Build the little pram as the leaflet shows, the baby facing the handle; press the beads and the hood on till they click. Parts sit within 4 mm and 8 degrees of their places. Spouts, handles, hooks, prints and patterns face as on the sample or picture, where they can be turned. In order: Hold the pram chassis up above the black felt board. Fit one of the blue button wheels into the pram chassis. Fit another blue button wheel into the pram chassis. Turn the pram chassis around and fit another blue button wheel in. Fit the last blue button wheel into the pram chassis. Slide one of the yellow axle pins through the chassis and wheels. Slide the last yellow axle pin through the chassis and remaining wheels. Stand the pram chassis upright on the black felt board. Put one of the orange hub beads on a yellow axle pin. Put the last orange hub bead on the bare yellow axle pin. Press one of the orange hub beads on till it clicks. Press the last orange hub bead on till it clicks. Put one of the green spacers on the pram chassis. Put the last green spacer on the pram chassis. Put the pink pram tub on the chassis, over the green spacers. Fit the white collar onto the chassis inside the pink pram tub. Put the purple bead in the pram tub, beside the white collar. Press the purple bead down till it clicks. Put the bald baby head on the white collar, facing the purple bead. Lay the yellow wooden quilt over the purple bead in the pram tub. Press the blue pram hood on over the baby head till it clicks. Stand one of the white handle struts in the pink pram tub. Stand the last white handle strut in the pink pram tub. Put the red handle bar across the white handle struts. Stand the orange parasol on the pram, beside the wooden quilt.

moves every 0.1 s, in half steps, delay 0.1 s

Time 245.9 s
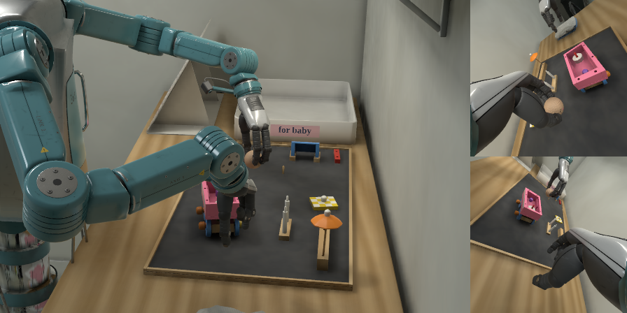C522 R502665572499600500546500589039t515509624i515584626m506544574e436622509 L510665664501600500462500593036t515479624i524429626m507429625e450611732

L464480418500536500500
L464482418500536500500
L463484419500538500500
L463484419499538502500
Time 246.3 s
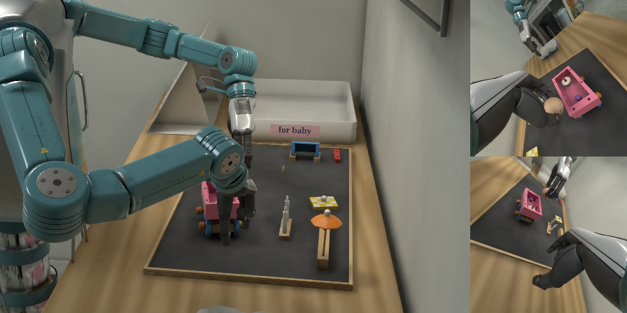C522 R502665572499600500546500589039t515509624i515584626m506544574e436622509 L503661648501600500485500599036t515479624i524429626m507429625e454611725

L464486422499536502500
L468502434500528500500
L477518450500520500500e512504459
L488524473500512500500
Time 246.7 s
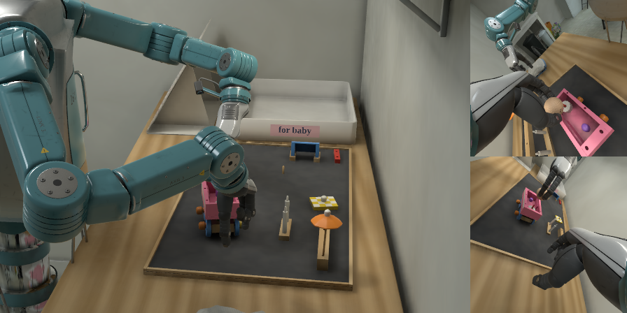C522 R502665572499600500546500589039t515509624i515584626m506544574e436622509 L496659632501600500511500599036t515479624i524429626m507429625e459612713

L498520492
L500512500
hold
hold
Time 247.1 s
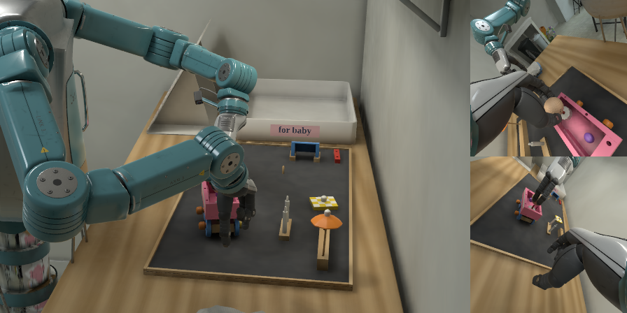C522 R502665572499600500546500589039t515509624i515584626m506544574e435621509 L494664628501600500517500599036t515479624i524429626m507429625e460613709

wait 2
L500502500501498498500
L502502501500498496500
L502506501500498496500
L499510502500498496500
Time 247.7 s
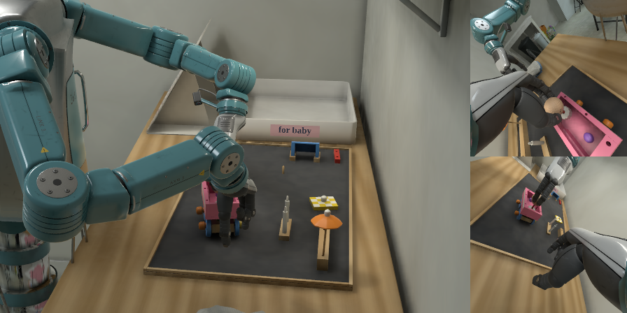C522 R502665572499600500546500589039t515509624i515584626m506544574e435621509 L495664628503600500515499599036t515479624i524429626m507429625e460613710

L500512500499498497500
L500514500t502489498m499505498
L500516500
L500518500
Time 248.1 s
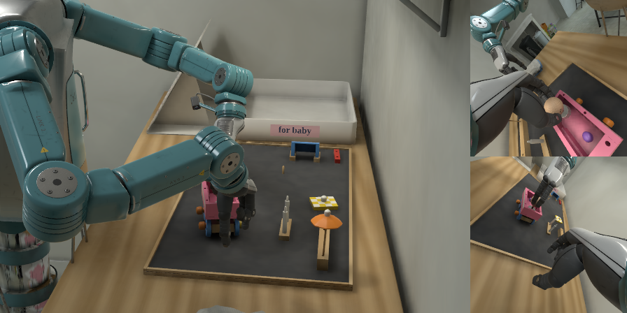C522 R502665572499600500546500589039t515509624i515584626m506544574e435621509 L494667628504600500514499599035t515479624i524429626m506429625e459615710

L500514500
L500508500t501492499i500505499m500503499
L500504500t500497500i500502500m500501500
Lt500501500i500499500m500499500
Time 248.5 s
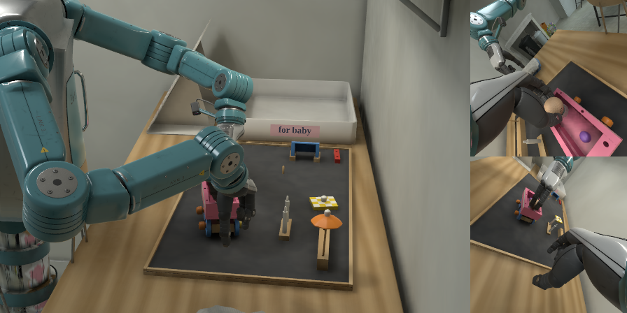C522 R502665572499600500546500589039t515509624i515584626m506544574e435621509 L495669628504600500514499599036t516480624i524429626m506429625e458616710

Lt500501500i500498500
Lt500502500i500498500m500498500
Lt500502500i500497500m500497500
Lt500505500i500494500m500494500
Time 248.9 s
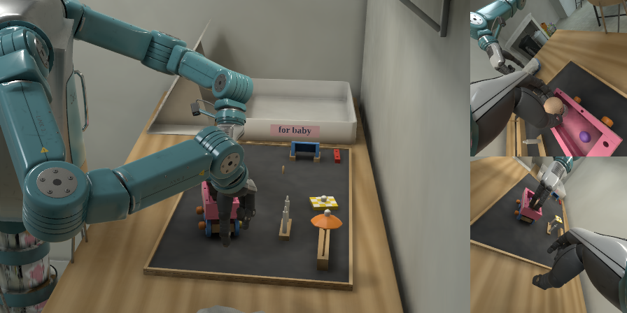C522 R502665572499600500546500589039t515509624i515584626m506544574e435621509 L494670628504600500514499599040t516482625i524427626m506427625e458616710

Lt500503500
hold
Lm501499500
hold
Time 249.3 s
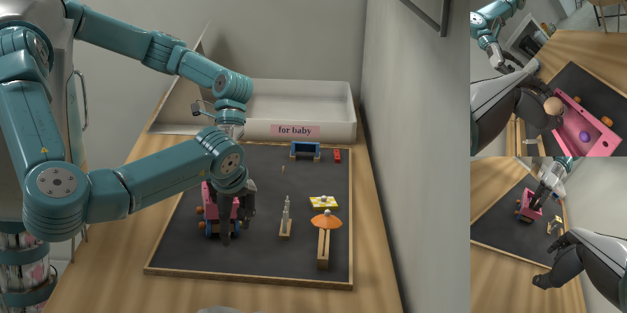C522 R502665572499600500546500589039t515509624i515584626m506544574e435621509 L494670628504600500514499599049t516485625i524421626m507422625e458616710

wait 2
L500476500
L500450500
L500436500
L500438500
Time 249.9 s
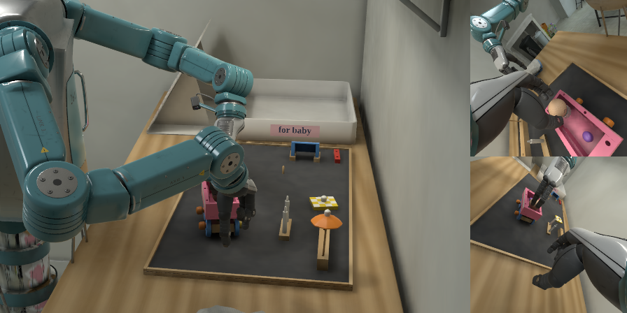C522 R502665572499600500546500589039t515509624i515584626m506544574e435621509 L494663628504600500514499599049t516485625i524421626m507422625e460612711

L500460500
hold
L500500500500500500500
L500500500
